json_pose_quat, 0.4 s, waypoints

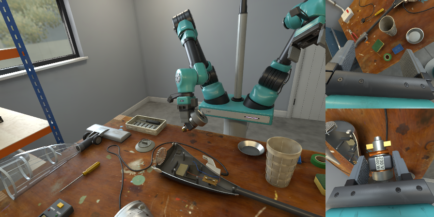R 643 -101 139, 33 15 -93, -94 4 -33, 50. L 525 298 409, 75 -11 -66, -56 -64 -53, 94. Camera 1312 214 540, -76 -50 -41, -51 85 -11
{"right": {"position": [0.643, -0.101, 0.139], "rotation": [0.172, -0.690, 0.700, -0.063], "gripper": 0.050}, "left": {"position": [0.525, 0.298, 0.409], "rotation": [0.129, -0.816, 0.403, -0.394], "gripper": 0.094}}

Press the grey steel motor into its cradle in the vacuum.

{"right": {"position": [0.665, -0.090, 0.150], "rotation": [0.180, -0.410, 0.893, 0.047], "gripper": 0.040}, "left": {"position": [0.525, 0.299, 0.409]}}
